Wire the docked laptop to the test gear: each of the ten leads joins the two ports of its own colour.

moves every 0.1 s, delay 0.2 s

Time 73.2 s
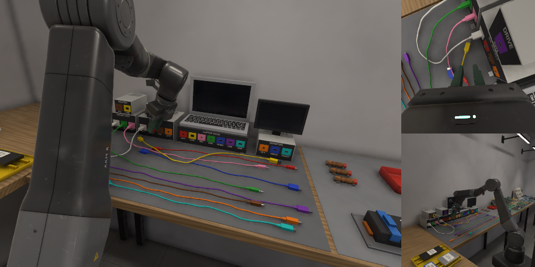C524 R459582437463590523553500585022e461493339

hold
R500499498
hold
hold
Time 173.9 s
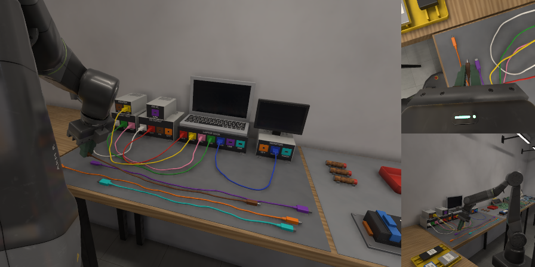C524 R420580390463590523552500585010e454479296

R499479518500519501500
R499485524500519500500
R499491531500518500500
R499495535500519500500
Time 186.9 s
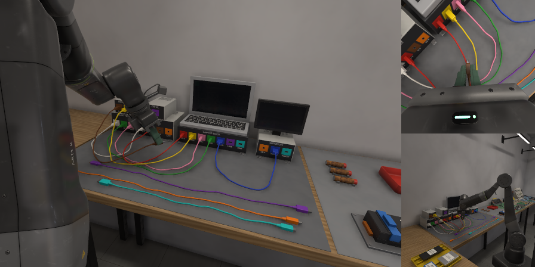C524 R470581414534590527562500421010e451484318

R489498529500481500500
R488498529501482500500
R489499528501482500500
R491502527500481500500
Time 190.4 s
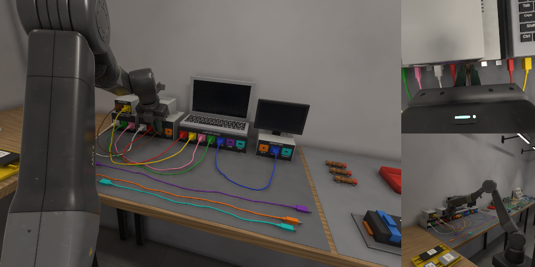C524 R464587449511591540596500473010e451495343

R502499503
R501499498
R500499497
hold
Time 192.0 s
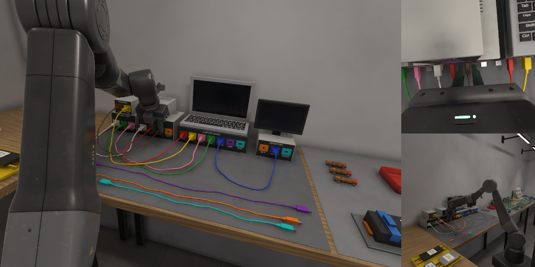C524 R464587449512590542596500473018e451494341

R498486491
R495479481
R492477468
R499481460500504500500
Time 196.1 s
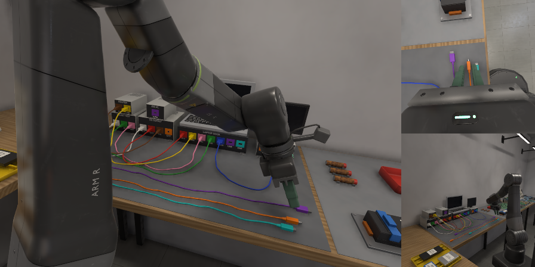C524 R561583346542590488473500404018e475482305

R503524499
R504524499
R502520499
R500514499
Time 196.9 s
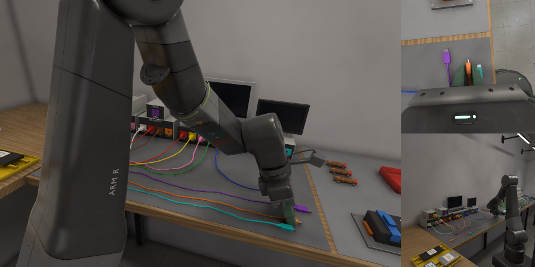C524 R562596346542590488473500404018e481484311

hold
hold
hold
hold
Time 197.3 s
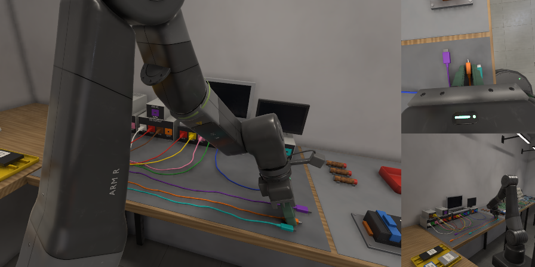C524 R562596346542590488473500404010e481485311

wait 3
R499489499500497500500
R499478500500493500500
R499470503500488500500
R500469509500484500500
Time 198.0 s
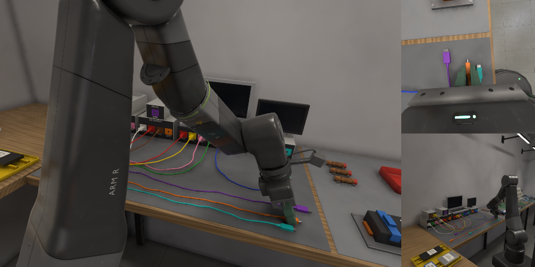C524 R562593346542590490476500403010e479483308

R500477518500483500500
R500488526500482500500
R500496530500481500500
R500498530500481500500
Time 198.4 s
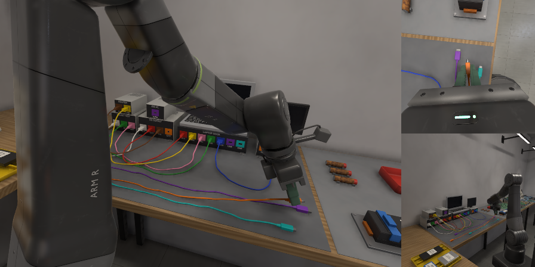C524 R562582351543590500500500400010e475482305

R499498531500481500500
R499498531501482500500
R500498530501482500500
R500498530500481500500
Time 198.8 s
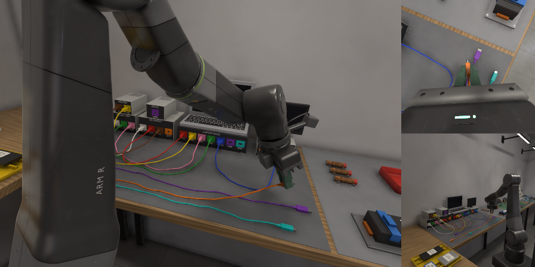C524 R562582365541590512528499404010e476483308

R499498531500481500500
R499498531501482500500
R500498530501482500500
R500497530500481500500
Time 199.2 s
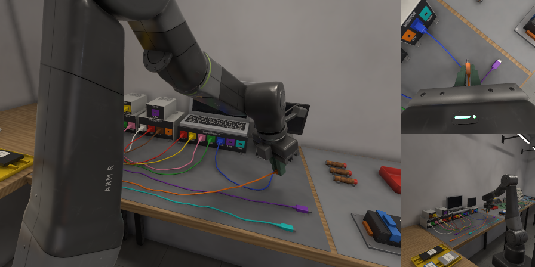C524 R561581379536590523554500416010e479484313

R499498530500481500500
R499497530501481500500
R499497530501481500500
R500498530500481500500
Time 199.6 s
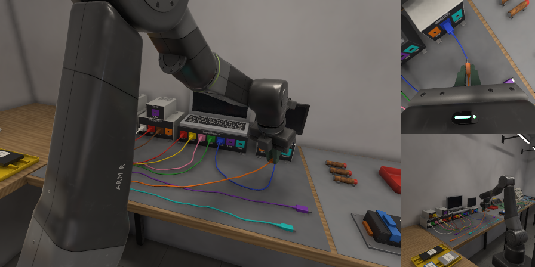C524 R561581392528590532575500434010e483487319

R500503530500481499500
R501508529500482500500
R503516526501485500500
R505521522501488500500
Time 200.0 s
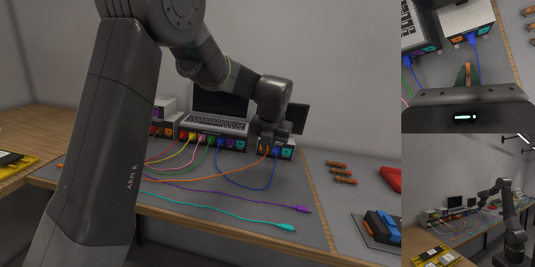C524 R561581406518590539591500459010e488492327

R506515518500493500500
R505505514500497500500
R502500508
hold
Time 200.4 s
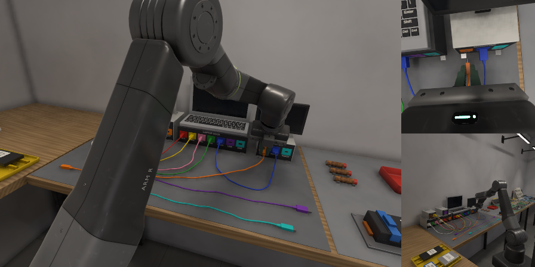C524 R563588415512590541596500472010e493497333

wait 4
R499499499
hold
hold
R501499503
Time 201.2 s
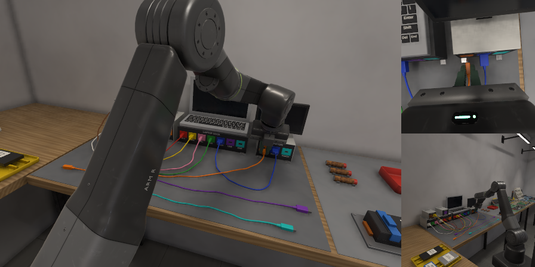C524 R563588417511590542596500473010e494498335

R502499507
R502499509
R502499508
R502499505
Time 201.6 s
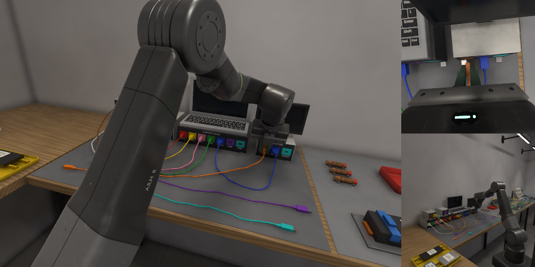C524 R564588420511590541596500473010e495499336

hold
hold
R502499505
R503499508
R503499510
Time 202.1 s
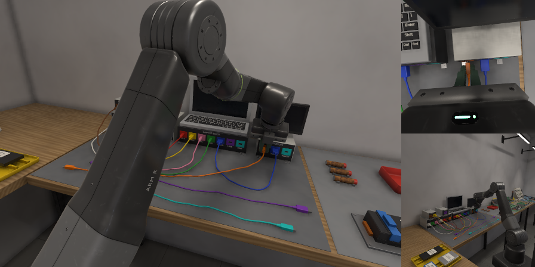C524 R564588420511591541596501473010e495500337

R503499509
hold
hold
R502499503
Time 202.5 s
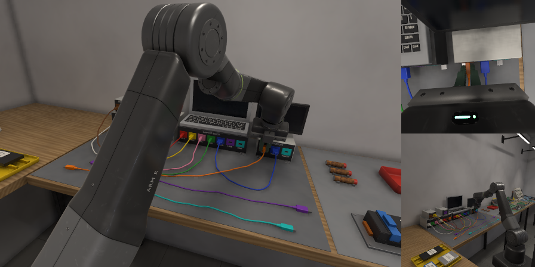C524 R564588421510591540596501473010e496501339

R500499498
R499499497
R499499498
hold
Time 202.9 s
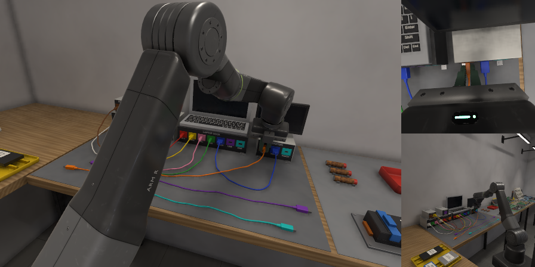C524 R564588421511590541596500473010e495500338

hold
R499499498500500500510
R499499498500500500508
hold
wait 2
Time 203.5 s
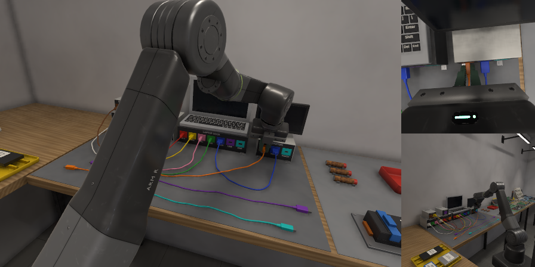C524 R564588421511590542596500473010e495499337

hold
R499495497
R497486492
R493479481
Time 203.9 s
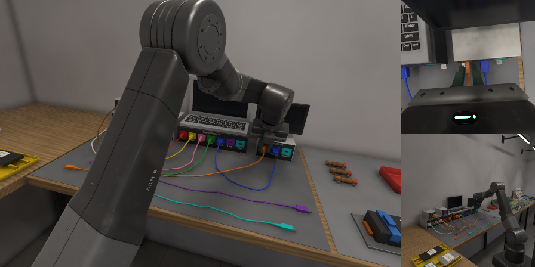C524 R564588420511590542596500473018e495499337

R488477468500499500500
R476481467500495500500
R459490477500489500500
R447497488500485500500
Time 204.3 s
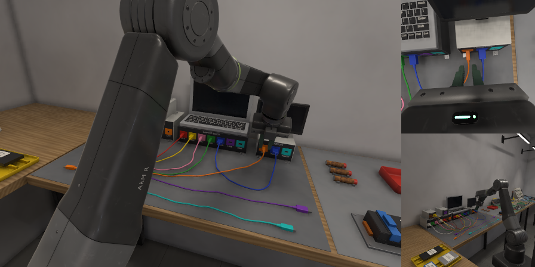C524 R559579409510590542597500476018e488491326

R444500493500483500500
R443500494500482500500
R443500494499482500500
R442499494499482500500
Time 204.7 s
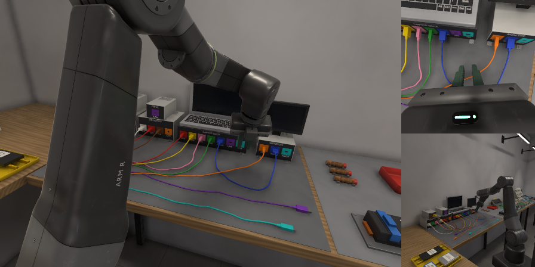C524 R535579404500590544600500501018e478485317

R442500494500482501500
R443500494500482501500
R444500494500482500500
R443500494500482500500
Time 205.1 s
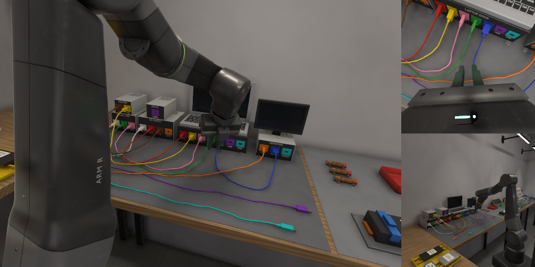C524 R510579401488590542596500528018e469482310

R443500494500482501500
R443500494500482501500
R444500494500482500500
R444500494500482500500
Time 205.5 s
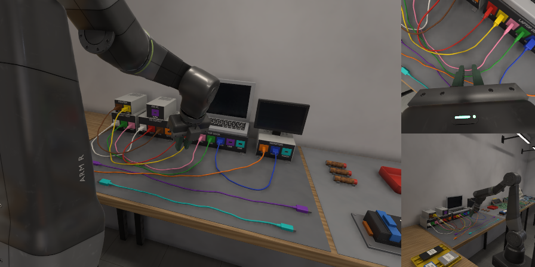C524 R485579398477590537585500553018e462480303

R444500494500482501500
R444499495500483501500
R444499495500483501500
R444500494500482501500
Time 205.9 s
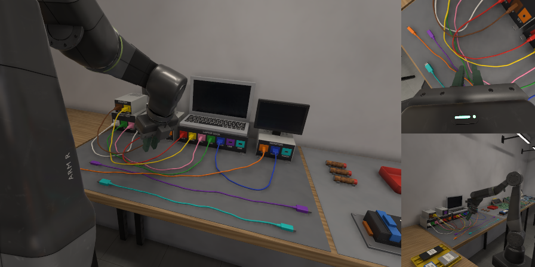C524 R461579395469590530568500573018e458480299

R444500494500482500500
R444500495500482500500
R444500495500482501500
R447502495500483501500
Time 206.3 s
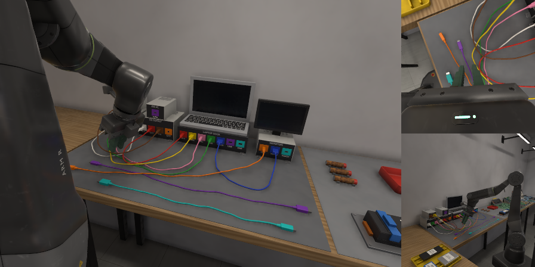C524 R439579392463590521549499587018e456479299

R450505495500484501500
R458506497500487501500
R470506498500490500500
R483504498500494500500
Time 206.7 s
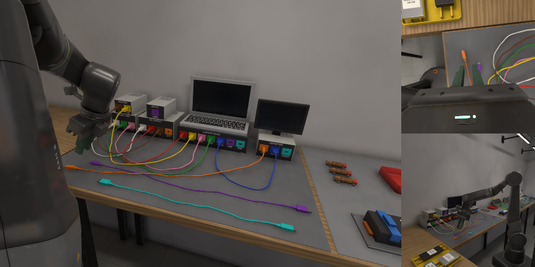C524 R414581389458590510524500597018e451480304

hold
hold
R501499500
hold
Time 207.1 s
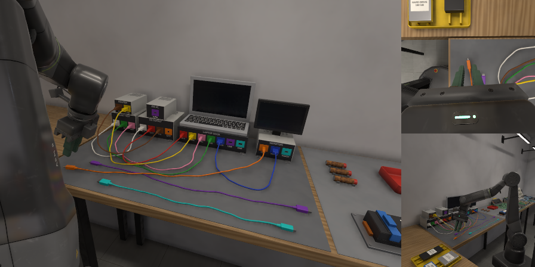C524 R410583389458590508518500598018e450481306

hold
hold
R502500500
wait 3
R499508500500497500500
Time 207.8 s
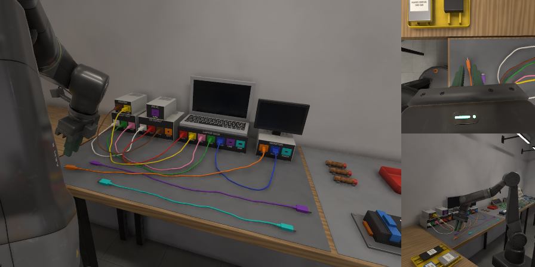C524 R410583389458590508518500598018e450481306

R496518501500495500500
R495524501500496500500
R495524501500497500500
R497521500
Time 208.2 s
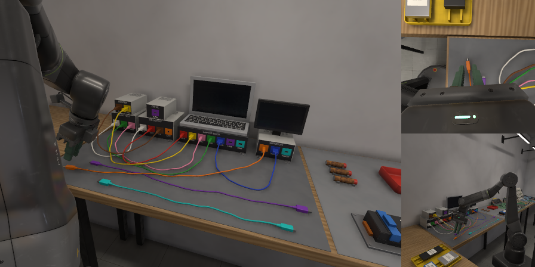C524 R409588389457590506514500599018e448482309

R500515499
R501507499
hold
hold
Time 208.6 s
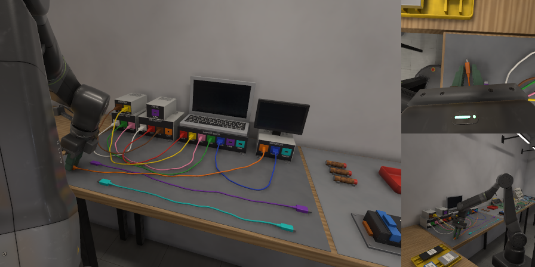C524 R408596390457590505512500599018e446484316

R500499499500500500482
hold
hold
hold
hold
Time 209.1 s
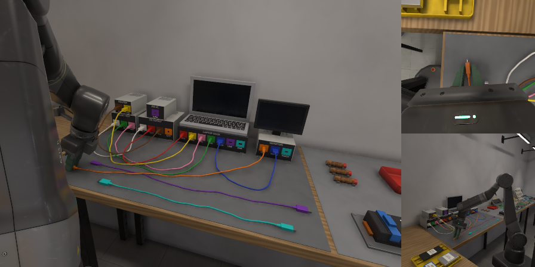C524 R407596390457590505512500599010e445484316

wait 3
R501490499500504501500
R501479500500508501500
R504471501501512500500
R508469504500515500500
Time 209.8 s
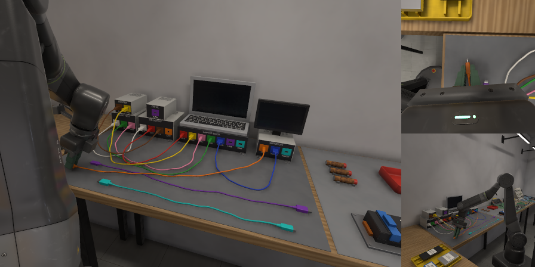C524 R408593390457590507516500599010e446483314

R516477509500517500500
R524488515500518500500
R528495517500519500500
R529498518500519500500
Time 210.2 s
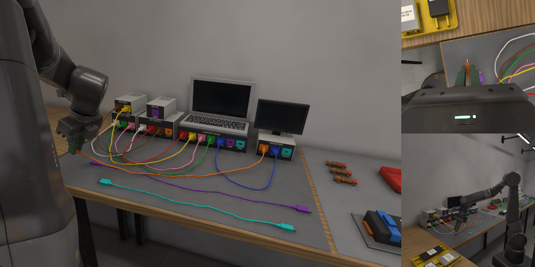C524 R414582394460590518542500591010e450481305

R530499518500519500500
R530498519500519500500
R529498519500519499500
R529498518501518499500
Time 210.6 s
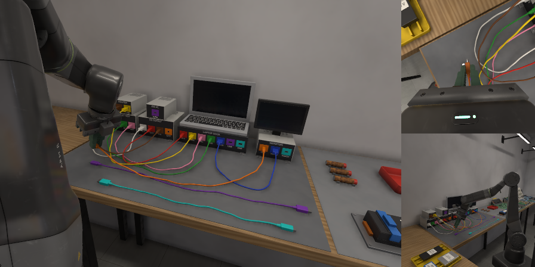C524 R425582401466590527563501577010e451481306

R529498518501518500500
R530498518500519500500
R530499518500519500500
R529498518500519500500
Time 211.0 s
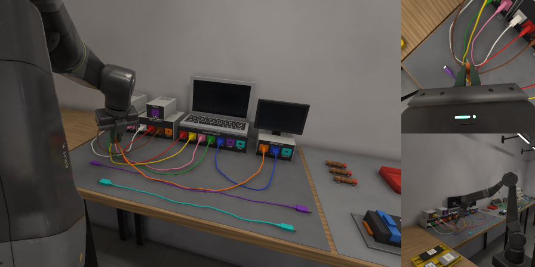C524 R439581411476590536584501554010e453481309

R529498518500518499500
R529498518500518499500
R530498518501519500500
R530498518501519500500
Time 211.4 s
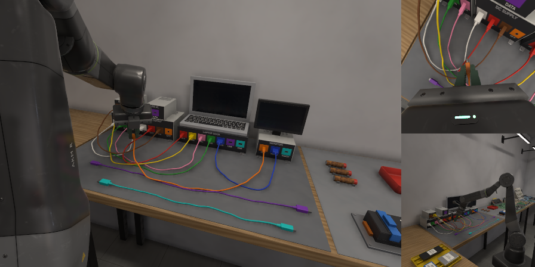C524 R451580420488590541596500528010e453483315

R529498518500518500500
R528499518500518500500
R526503519500519500500
R523509520500519499500
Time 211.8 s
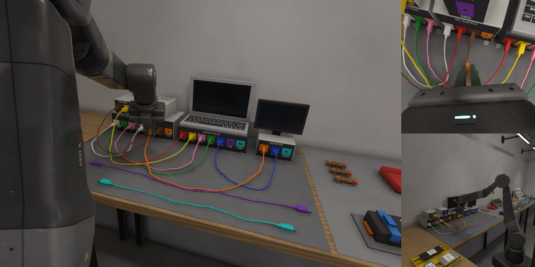C524 R464580429499590543600501500010e455485321

R516516520500516499500
R510520519501512500500
R506514517501507500500
R505505514
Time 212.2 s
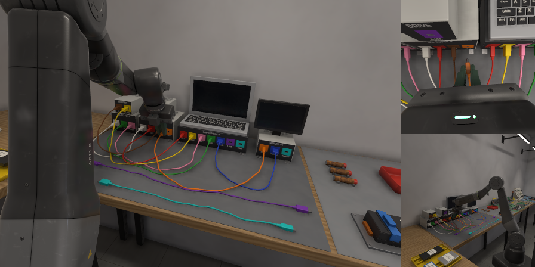C524 R471587438510590542597500476010e454490333

R503500507500501500500
hold
R500499499
hold
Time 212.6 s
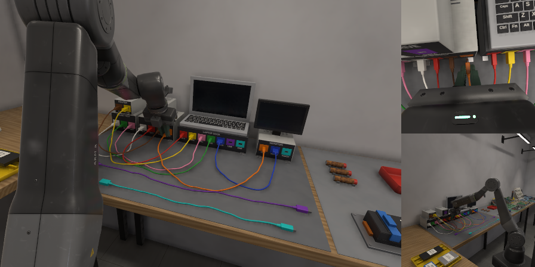C524 R472588442512590542596500473010e454492337

hold
hold
R500499498
hold
R500498498
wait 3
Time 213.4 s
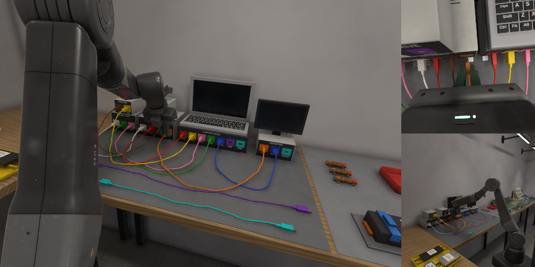C524 R472588442512590542596500473010e454492337

R501499503
R502499507
R503500508
R503499507
R503499505
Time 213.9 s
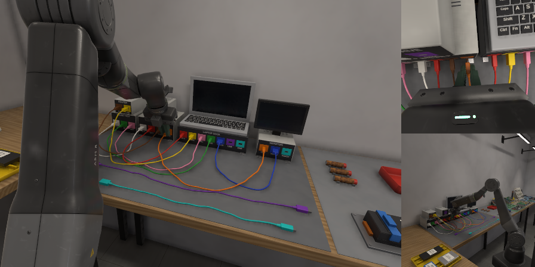C524 R473588444512590541596500473010e455493339

hold
hold
R503499506
R503499509
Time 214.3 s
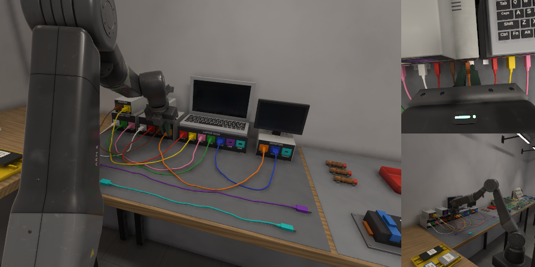C524 R473588445511591540596500473010e455493340

R504499510
R504499509
R504499509
hold
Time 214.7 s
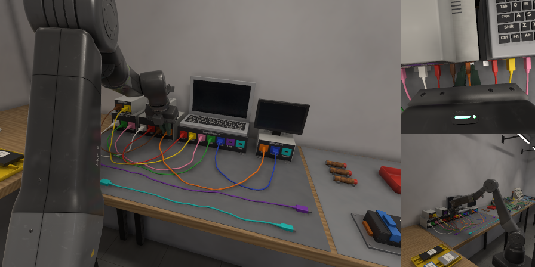C524 R473588446511591540596500473010e455494341

hold
R502500503
R500500498
R500499497
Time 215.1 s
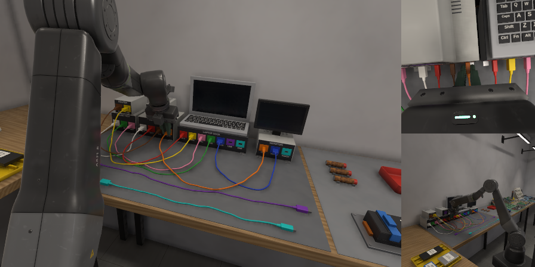C524 R473588446511591540596500473010e455494341

hold
hold
R501499498500500500510
R501499498500500500508
hold
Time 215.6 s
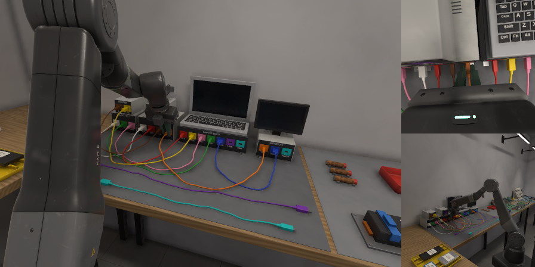C524 R473588446511590542596500473010e455493340

R500499498
R499494496
R498486491
R495480482
